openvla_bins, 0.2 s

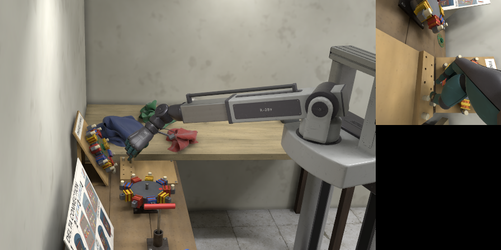R -235 135 1959, -47 69 55, -50 31 -81, 9, tips 15 28 122, 15 67 123, 6 37 87, -9 31 78, -18 32 70. Base. Camera 986, 7 -91 -40

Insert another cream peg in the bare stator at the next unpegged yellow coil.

125 124 139 118 129 108 24 128 128 128 128 128 128 128 128 128 128 128 128 128 128 128 128 128 128
